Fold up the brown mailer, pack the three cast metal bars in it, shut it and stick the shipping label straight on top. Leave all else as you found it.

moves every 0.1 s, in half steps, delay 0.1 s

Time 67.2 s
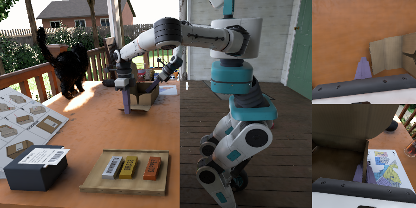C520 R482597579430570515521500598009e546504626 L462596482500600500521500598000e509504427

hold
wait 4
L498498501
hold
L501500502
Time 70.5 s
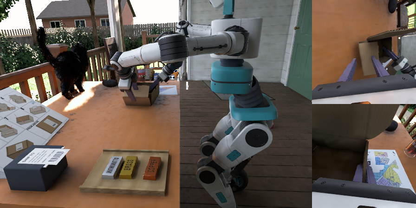C520 R482597579430570515521500598009e546504626 L469582515513576564515435575058e512515419

L503506520
L506510538497500499500
L508512544492500501500
L508514538486500503496
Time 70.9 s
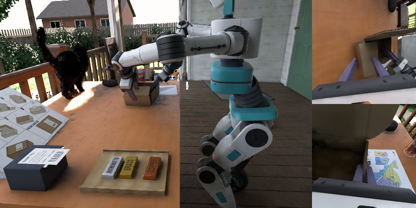C520 R482597579430570515521500598009e546504626 L470583520513577562515436576058e510516422

L508514538480500503500
L507514536472500506491e474458561
L504512522467500508500
L500510506464500507487
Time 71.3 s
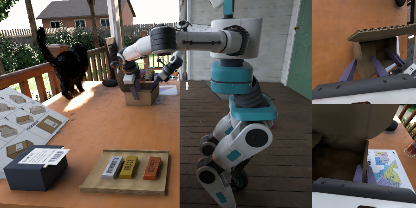C520 R482597579430570515521500598009e546504626 L472586528510587548517451585050e505510432

L499512498464500507500
L497512499464500507496
L499514496464500507500
L497516497468500510497
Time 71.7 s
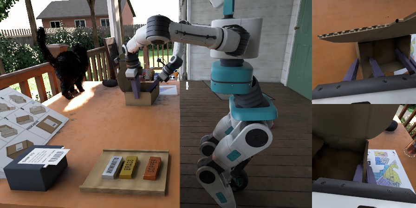C520 R482597579430570515521500598009e546504626 L471588527505597522519477595041e502501446

L495520498472500522500
L491526499479498536497
L492530497494498545500
L496528495507500551500e505486490
